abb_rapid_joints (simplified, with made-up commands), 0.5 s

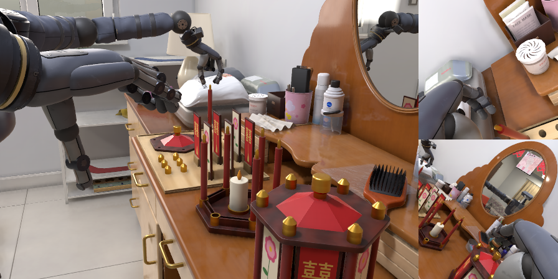R joints 78 109 -70 123 146 -42 -53, 401 -330 322, 34 37 -86, 58 64 50, 96, tips 15 -12 123, 21 106 124, 4 106 125, -13 107 122, -28 104 102. L joints 76 75 -69 64 75 -59 14, 574 650 198, 0 0 -100, -92 -40 0, 34, tips 15 -22 124, 24 -71 125, 6 -71 125, -10 -40 66, -22 -39 60. Torso joints 650. Base. Camera 464 -749 462, 7 94 -32, 100 -7 1
T_ROB_R: MoveAbsJ [77.7,109.1,-70.2,123.5,145.8,-42.1,-53.3], v10, fine, tool0;
T_ROB_R: g_MoveTo 96.0;
T_ROB_R: Set_thumb [15.0,-12.1,123.1];
T_ROB_R: Set_index [21.1,105.7,124.2];
T_ROB_R: Set_middle [4.0,106.3,125.3];
T_ROB_R: Set_ring [-12.5,106.7,121.6];
T_ROB_R: Set_little [-28.1,104.4,102.2];
T_ROB_L: MoveAbsJ [76.0,74.5,-68.5,63.7,74.7,-59.4,13.7], v10, fine, tool0;
T_ROB_L: g_MoveTo 33.5;
T_ROB_L: Set_thumb [14.6,-22.3,124.1];
T_ROB_L: Set_index [24.0,-71.0,125.3];
T_ROB_L: Set_middle [5.9,-70.7,125.2];
T_ROB_L: Set_ring [-10.2,-40.0,66.1];
T_ROB_L: Set_little [-21.7,-38.6,59.9];
Set_torso [649.8];
Set_base [0.0,0.0,0.0];

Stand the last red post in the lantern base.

T_ROB_R: MoveAbsJ [77.7,109.2,-70.2,123.5,145.9,-42.1,-53.4], v10, fine, tool0;
T_ROB_R: Set_thumb [14.9,-12.0,123.1];
T_ROB_L: MoveAbsJ [70.9,74.4,-69.4,63.5,75.4,-53.7,14.8], v100, fine, tool0;
T_ROB_L: g_MoveTo 17.4;
T_ROB_L: Set_thumb [14.7,-29.3,124.1];
T_ROB_L: Set_index [24.0,-60.9,125.3];
T_ROB_L: Set_middle [5.9,-61.0,125.2];
T_ROB_L: Set_ring [-10.2,-40.0,66.0];
T_ROB_L: Set_little [-21.4,-38.6,60.0];
